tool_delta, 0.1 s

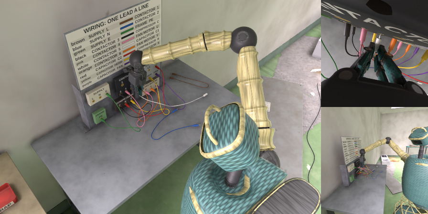R -129 1032 1117, -9 99 9, 73 1 68, 10. Base. Camera 1193, 0 72 70, 100 0 0

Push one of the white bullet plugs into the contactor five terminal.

R504501498500502501490 B500500500
